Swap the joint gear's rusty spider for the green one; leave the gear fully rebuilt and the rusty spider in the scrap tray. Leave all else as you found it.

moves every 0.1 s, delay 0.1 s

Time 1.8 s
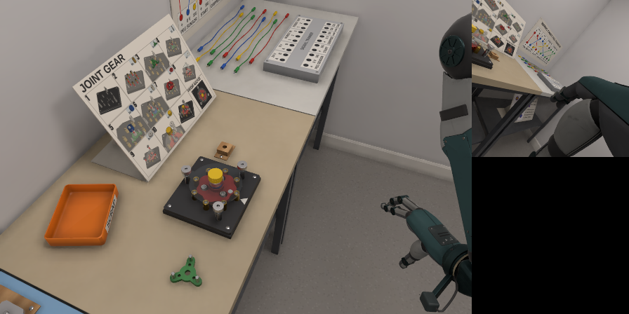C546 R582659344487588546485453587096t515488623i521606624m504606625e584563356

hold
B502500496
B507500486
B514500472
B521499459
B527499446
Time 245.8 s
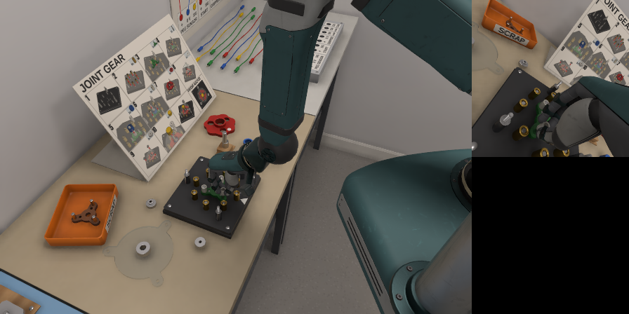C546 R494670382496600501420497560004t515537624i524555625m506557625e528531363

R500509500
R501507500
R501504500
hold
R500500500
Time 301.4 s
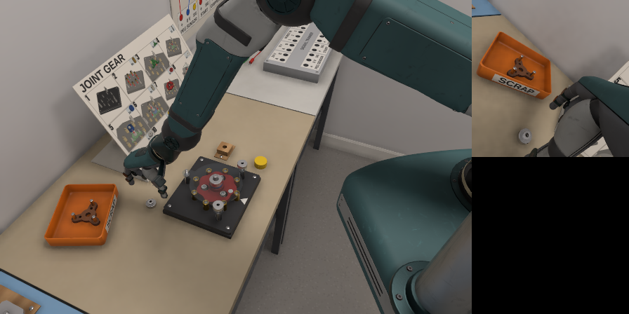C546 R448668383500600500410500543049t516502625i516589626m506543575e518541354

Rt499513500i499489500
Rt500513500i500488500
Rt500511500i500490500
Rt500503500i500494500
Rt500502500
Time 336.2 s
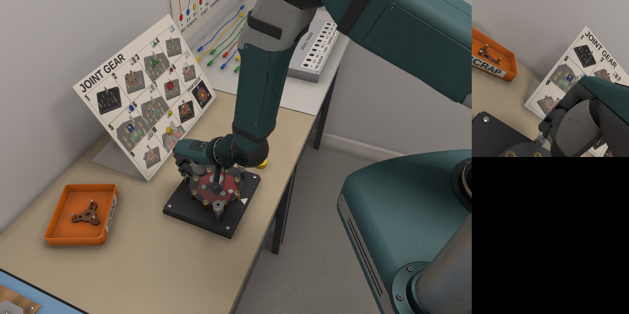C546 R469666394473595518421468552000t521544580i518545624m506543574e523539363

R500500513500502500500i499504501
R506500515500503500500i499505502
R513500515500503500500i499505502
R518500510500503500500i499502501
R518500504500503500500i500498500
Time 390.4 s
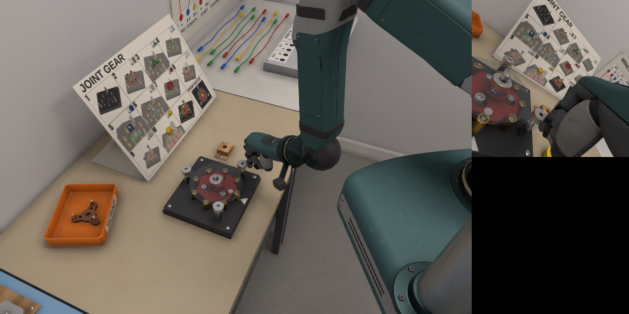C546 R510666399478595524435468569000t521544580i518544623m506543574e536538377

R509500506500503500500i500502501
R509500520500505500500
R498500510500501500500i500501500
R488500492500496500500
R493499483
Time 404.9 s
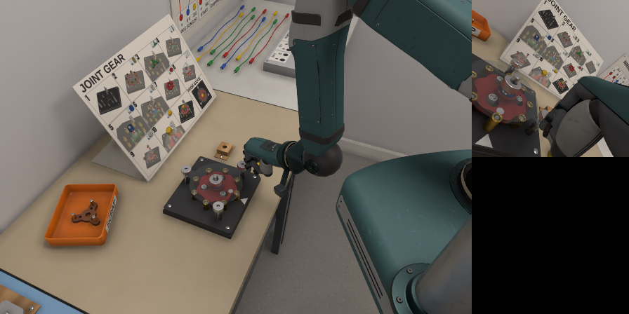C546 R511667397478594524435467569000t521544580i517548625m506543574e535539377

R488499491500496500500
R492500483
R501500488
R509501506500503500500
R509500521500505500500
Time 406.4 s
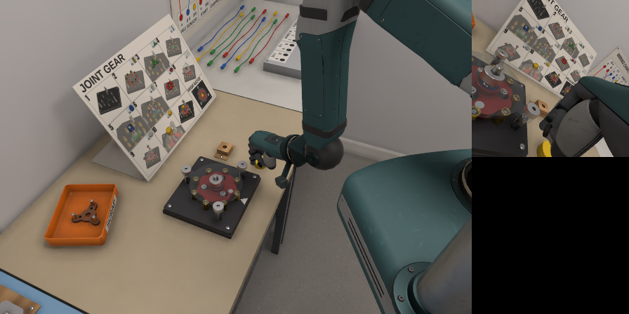C546 R513667402479594525439467572000t521544580i517548625m506543574e538539379

hold
R498500498500499500500
R490500490500496500500
R485499483500494500500
R492499482500495500500
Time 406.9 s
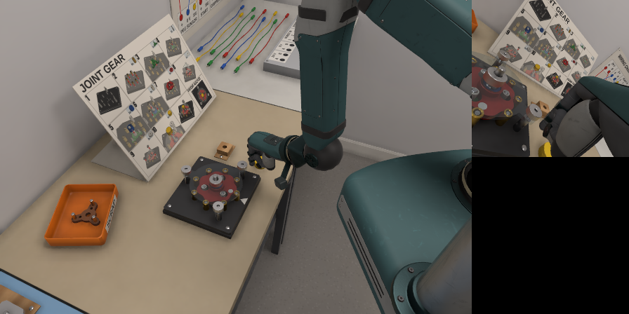C546 R512667401478594525437467570000t521544580i517548625m506543574e537539378

R500500488500498500500
R508501505500503500500
R509500520500505500500
R499500511500502500500
R488500492500497500500
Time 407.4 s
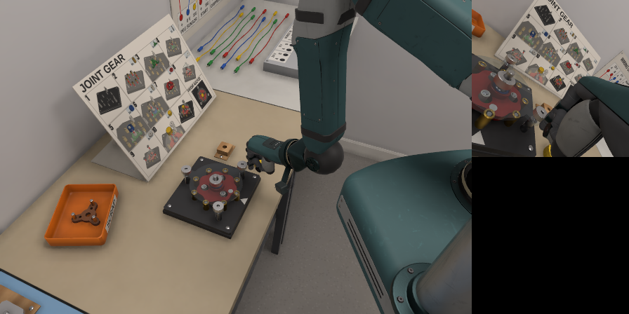C546 R512667400478595524437467570000t521544580i517548625m506543574e537539378

R492500483500496500500
R501500487
R509501506500503500500
R509500521500505500500
R498500510500501500500
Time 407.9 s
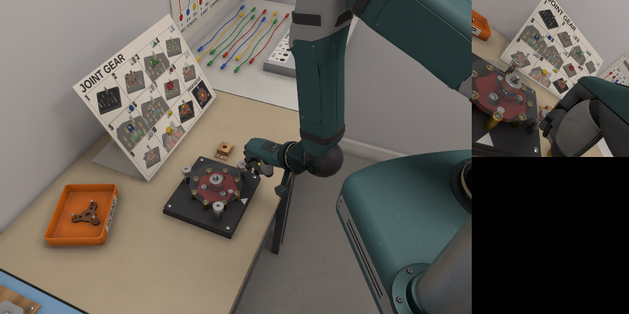C546 R511667397478594524435467569000t521544580i517548625m506543574e535539377

R488499491500496500500
R493500483500496500500
R500500487
R508501506500503500500
R509500521500505500500
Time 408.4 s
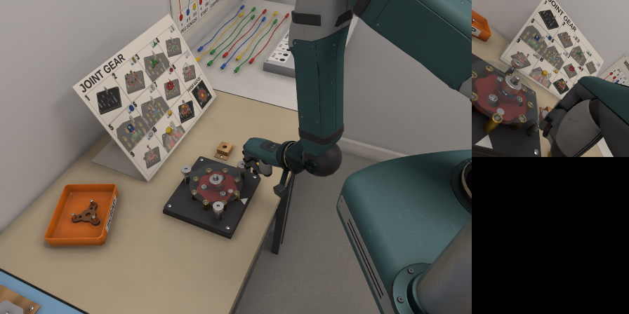C546 R510667396477594524434467568000t521544580i517548625m506543574e535539376

R499500511500501500500
R488499491500496500500
R492500483
R500498485500498500500
R504492492499499499500
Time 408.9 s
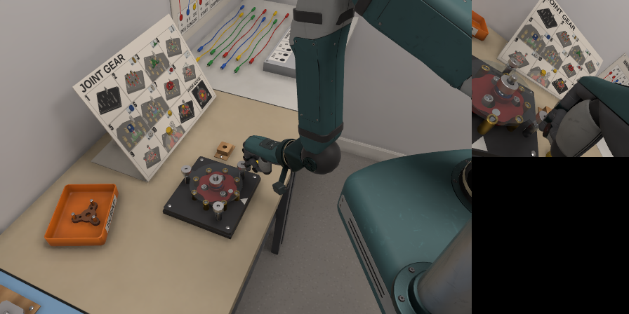C546 R510667397477594524435467568000t521544580i517547624m506543574e535539376

R503485497498500498500
R500481500495500495500
R498480501492500492500
R498480502490500490500
R499481501490500490500
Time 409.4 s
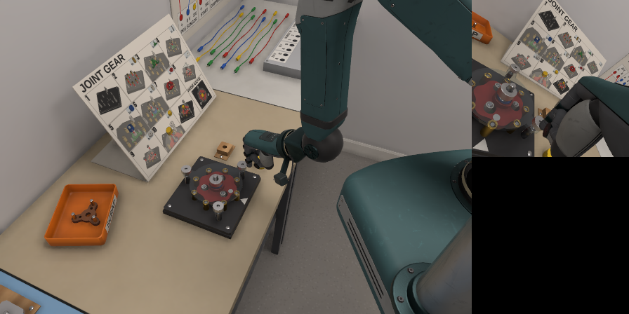C546 R510660395484597517432476570000t521544580i517548625m506543574e538527372

R499488501493500493500
hold
R500499501
hold
hold
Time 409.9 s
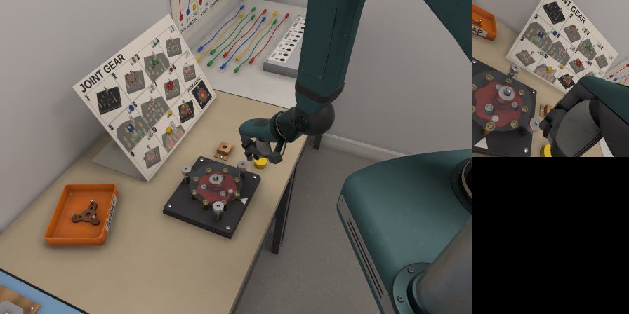C546 R510655395493600507431490571000t521544580i517548625m506543574e543518367

Rt500500508i499509502m500500504
Rt498491529i500528505m499504522
Rt496467542i503545502m499527543
Rt495449532i506546498m501552543
Rt497455514i506532496m501552526
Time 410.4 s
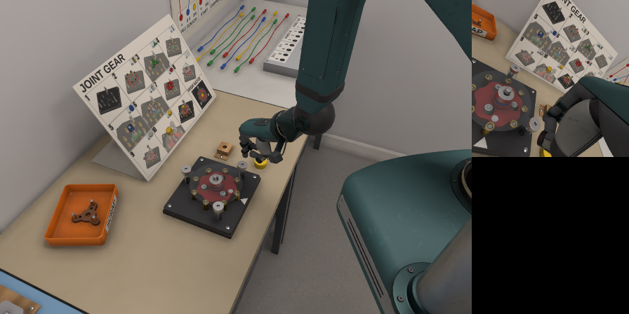C546 R511655395493600507431490571010t519535610i517572629m505549600e543518367

Rt498473500i504519496m501537507
Rt499489498m501517500
hold
hold
R500500501t500502501i500499501m500499500
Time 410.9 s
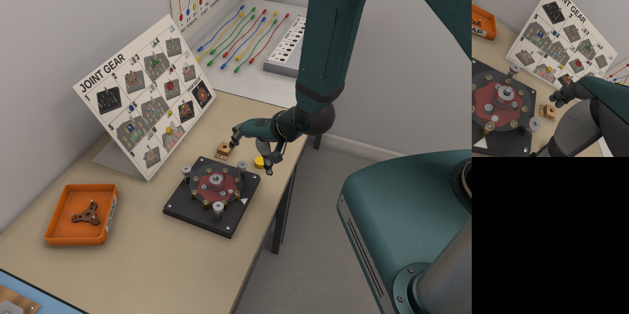C546 R511655395493600507431490571096t515488623i523606624m507605625e543518367

R502498506500501500500t500516501i500485501m500488500
R505497513499503499500t500511501i500486501
R509503523498506498500t501512501i501489500m500489500
R512512531497508497500i501490500m500488500
R513522535497508497500i500489500m500488500
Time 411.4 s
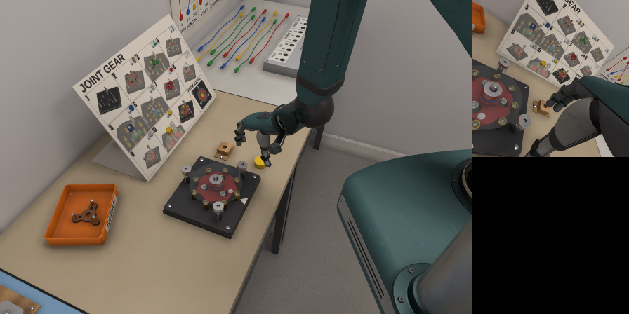C546 R513656402495600505435493576073t515503627i524590626m507592625e545517369

R512528535497507497500t500502498i500490500m500488500
R511532529497506498500t499506499i500496500m500495500
R509532523498505498500t499509500i500497500m500497500
R507527514499503499500t500503500i500497499m500497499
R504521508t501518498i499489498m500489497
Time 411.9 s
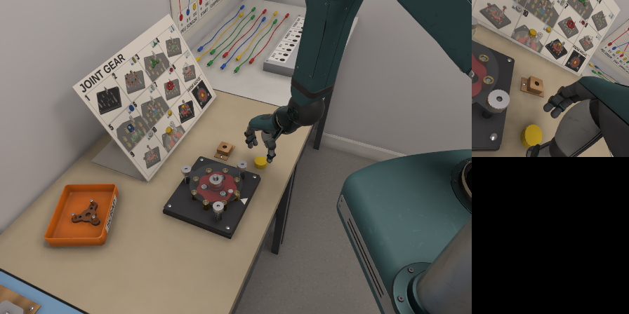C546 R519671416500600500444500583053t515511625i524579626m507579626e547530381

R502511503t500504500i500501500m500499500
Rt500506499i500500501m500500501
R501500500t500495500i500505500m500505501
Rt500497500i500502500
R501501500
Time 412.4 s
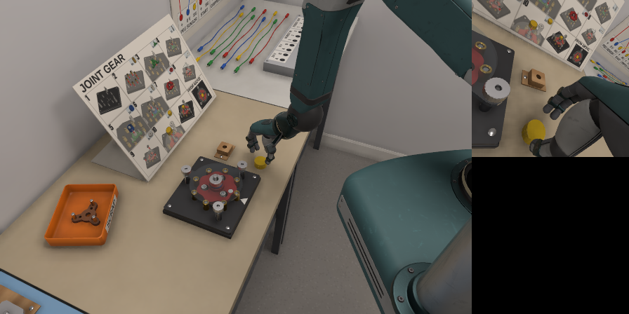C546 R519675417500600500444500583044t515517624i524577625m507577625e546535384

R501508500
R501516500
R500517500
R500514499
R500507500
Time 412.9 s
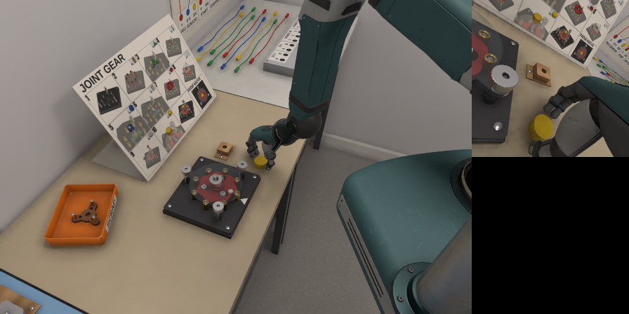C546 R519681417500600500444500583047t515516624i524578625m507578625e545540385

hold
R500500500
hold
Rt500506500i500494500m500495500
Rt500512500i500488500m500488500
Rt500512500i500488500
Rt500504500i500498500m500499500
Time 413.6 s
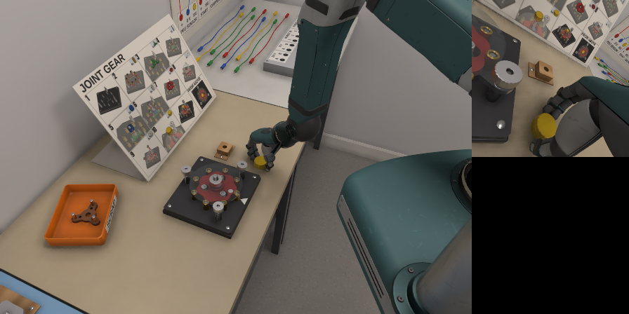C546 R519682417500600500444500583036t515521624i524572625m507573625e545542386

Rt501515496i499495498m499495498
Rt503529490i498488496m499488495
R501499500t504535485i498482494m499483493
R501493500t504533486
R500486500t503534486i497479493m500481492
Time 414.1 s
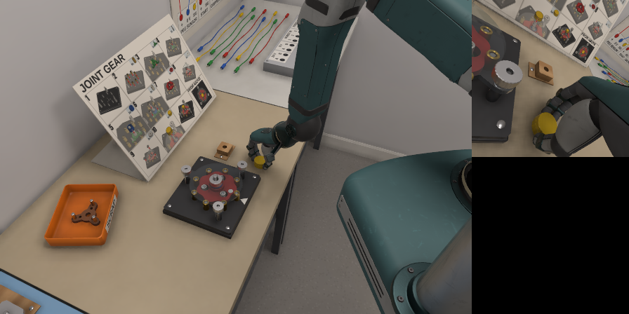C546 R520682417500600500444500583027t516528624i524570625m506570625e545542386

R498476498t503533486
R495467495500499500500m500481493
R489461489500496500500
R483460484500494500500
R476463477500492500500
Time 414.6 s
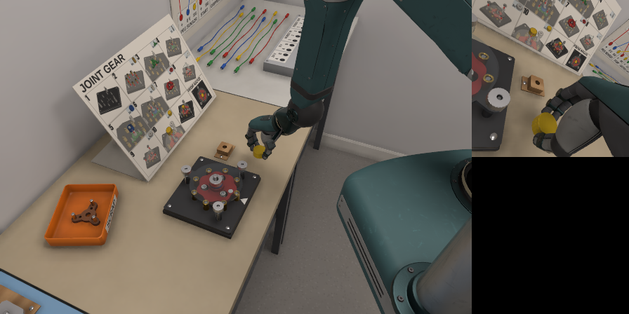C546 R517668415500600501442499581026t515527624i524569625m507569625e546529380

R471469472499491500500
R467478468499489500500
R465485466500488500500
R464493465500488500500
R465500465499489500500
